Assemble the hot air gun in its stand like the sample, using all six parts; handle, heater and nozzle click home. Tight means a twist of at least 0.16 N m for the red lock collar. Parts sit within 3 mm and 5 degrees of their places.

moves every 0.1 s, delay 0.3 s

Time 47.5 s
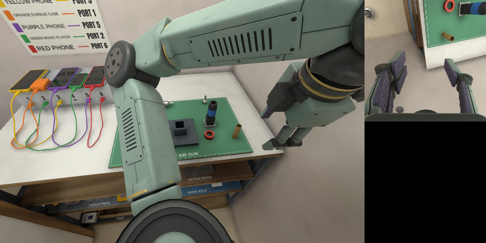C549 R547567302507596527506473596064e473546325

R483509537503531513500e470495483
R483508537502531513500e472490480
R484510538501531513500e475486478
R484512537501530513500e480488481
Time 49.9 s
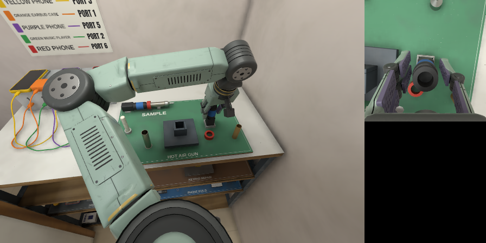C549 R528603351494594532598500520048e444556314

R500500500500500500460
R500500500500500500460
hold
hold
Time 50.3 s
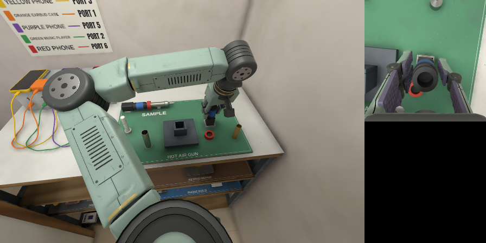C549 R528603351494594533598500520037e444556314

hold
hold
R500498500
R500490500
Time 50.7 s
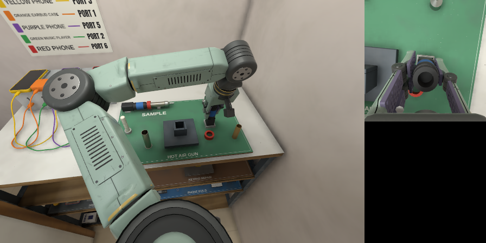C549 R528603351494594532598500520031e444556314

R498480499
R487471494
R474466489
R462470484
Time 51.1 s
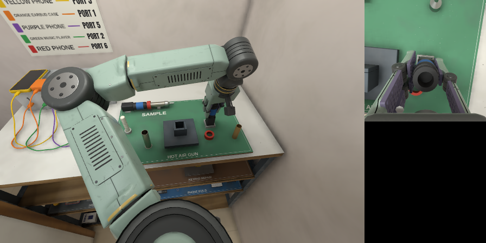C549 R528600351494594533598500520030e444555314

R454476481e467494461
R452480480e465492453
R455483481e470497456
R468494486e479504470
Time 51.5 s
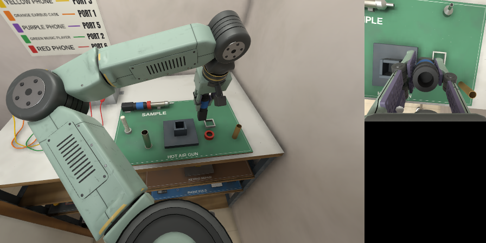C549 R516587346494594533598499520030e437551306

R480504492e487501478
R491505497e494497487
hold
R500500499
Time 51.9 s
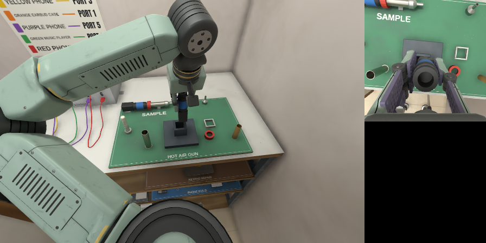C549 R500582339494594533598499520030e424551289

hold
R500501500
R500504500
R500508500501501500500
R500509500
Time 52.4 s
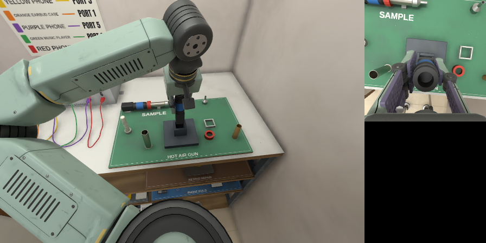C549 R498583339494594533598500520030e422550285

R500509500
R500508500
R500507500
R500506500
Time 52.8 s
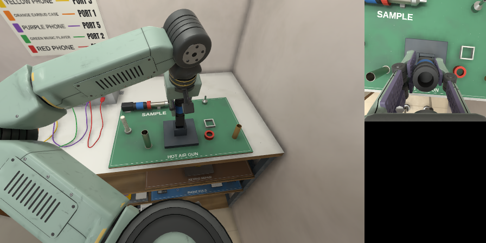C549 R498586339494594534598500519030e421552285

R500505500
hold
hold
R500500500
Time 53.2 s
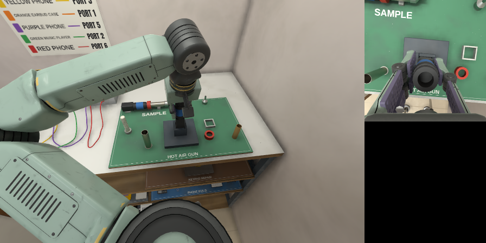C549 R498590339494594534598500519030e421553285

hold
R500501500
R500507500
R500513500
R500517500
R500516500
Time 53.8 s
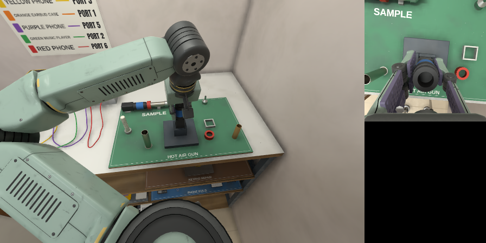C549 R498590339494594533598500519030e420554285

R500513499
R500510499
R500509500
R500513500
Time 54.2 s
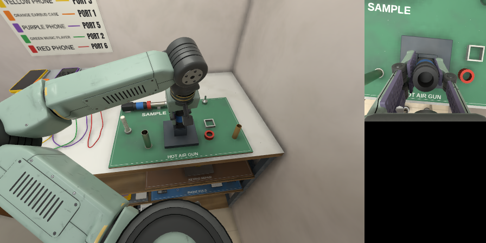C549 R498597339494594533598500519030e420557285

hold
hold
R501505500
R501499500
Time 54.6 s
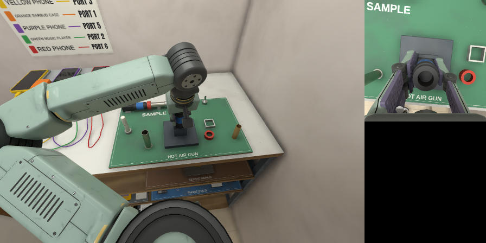C549 R498598340494594535598499519030e419558286

R501497499
hold
hold
R501497499499500500516
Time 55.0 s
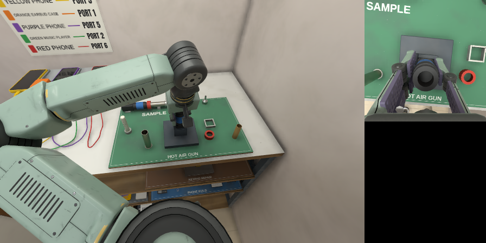C550 R498598339494594534598499519030e419557285

hold
hold
hold
hold
hold
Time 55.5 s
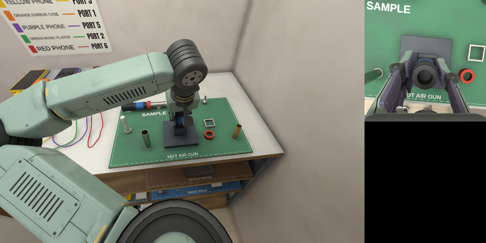C549 R498597339494594533598500519039e419557285

R500499500
R500491500
R500481500500499500500
R500468500500497500500
R498457500500495500500
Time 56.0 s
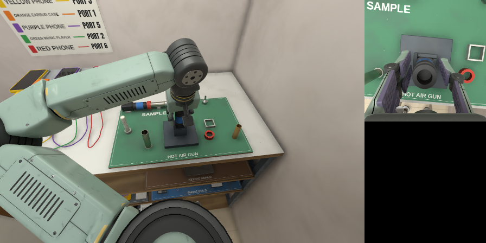C549 R498597339494594533598500519047e420557285

R491452500500494500500
R481456499500494500500
R466478498499494500500
R453499497499493500500e483502460
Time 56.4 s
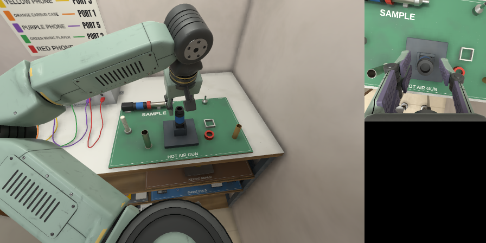C549 R497582339492594533597499524047e422550285

R448515497500493500500e480509453
R450520496500494501500e483509453
R450522496500494501500e487509454
R450522495500494500500e489514459
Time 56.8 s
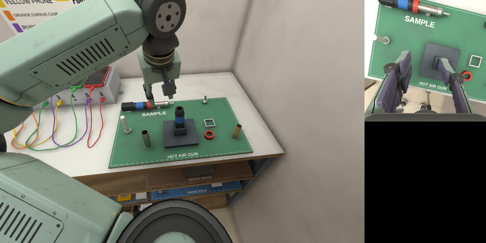C549 R482575338490595531594499534047e418547275

R454521496500494500500
R458521498500495501500
R471519501500496501500
R485516502
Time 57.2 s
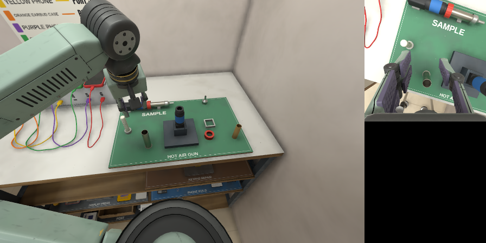C549 R460584337487595530591499541047e412553256

R495509502
R499503501
hold
hold
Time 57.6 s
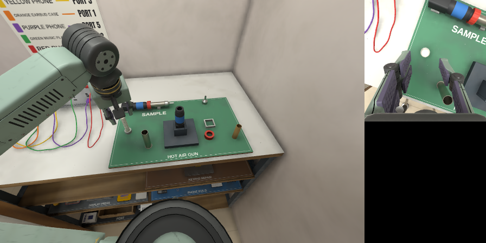C549 R450591337485594529589500546047e409560248

R499509503500500500485
R497520507
R495529510
R495531510
R496526508
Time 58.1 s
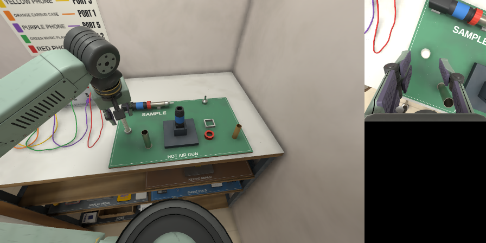C549 R449593338485594529589500546045e409561249

R497518506
R499509503
R499503501
hold
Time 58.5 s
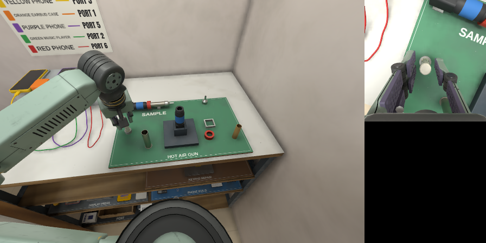C549 R447605342485595529589500546032e408567250

R500500500500500500468
hold
hold
hold
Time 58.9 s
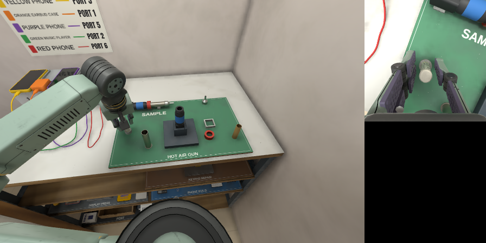C549 R447608342485594529589500546032e408568250

hold
hold
hold
hold
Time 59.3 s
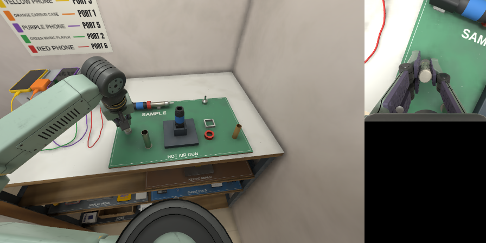C549 R447608342485594529589500546015e408568250

R500498500
R500492500
R501483500
R507473499500504500500
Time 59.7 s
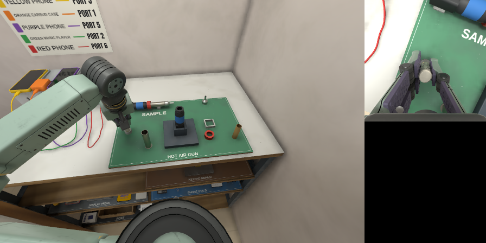C549 R447608342485594529589500546014e408568250

R516466499499507500500
R528467499499510500500
R538470499499511499500
R542472498500511500500
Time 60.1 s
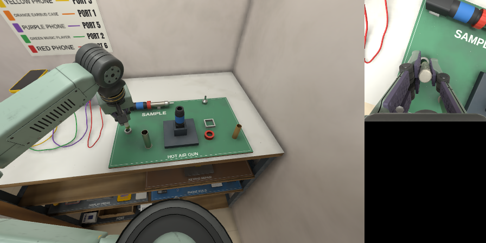C549 R449599342486594530591500542014e408565251

R543473498500511500500
R543473498500511499500
R543473498500512499500
R543473498500512500500
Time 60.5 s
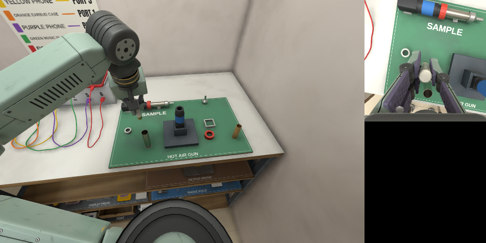C549 R465586341490595531596501528014e411556259

R542473498500511500500
R541475498500510499500
R536480498500509499500
R526491499500507500500
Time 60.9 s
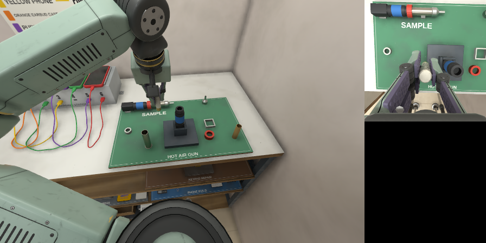C549 R484574340496595532599500511014e416548269

R515501500
R507504500
hold
hold
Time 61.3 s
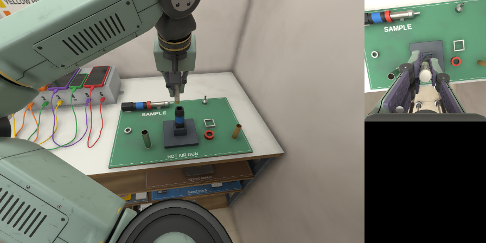C549 R497568339500595532600501499014e423541278

hold
R500504500501500500500
R500508500
R500511500
R500510500
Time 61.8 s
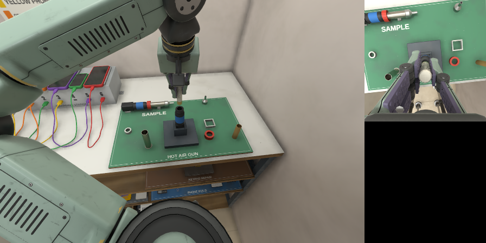C549 R498568339500595532600500499014e423541279

R499508500
R499507500
R500506500
R500505500
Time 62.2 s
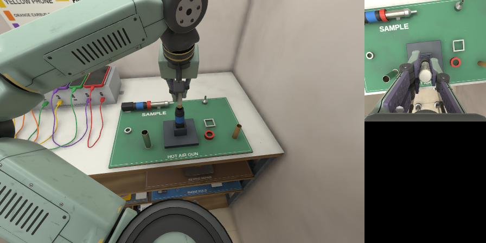C549 R498572339500594533600500499014e422543279

R500506500
R500506500
R500507500
R500508500
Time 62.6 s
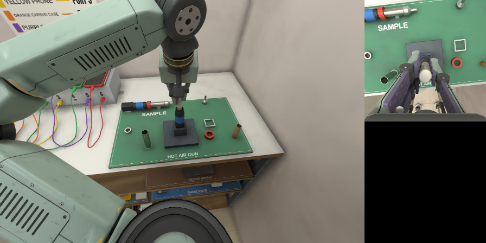C549 R498575339500594533600500499014e422544279

R500508500
R500511500
hold
hold
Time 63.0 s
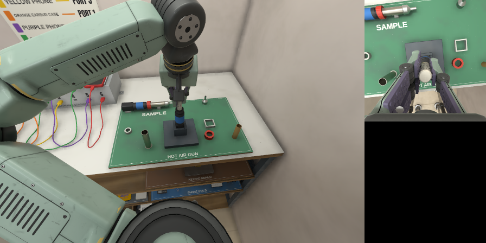C549 R498577339500594534600500499014e421545279

R500504500
R500499500
R500497500
hold
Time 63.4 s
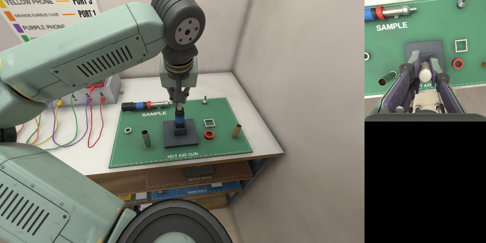C549 R498578339500594534600500499014e421545279

hold
R500497500500500500516
hold
hold
hold
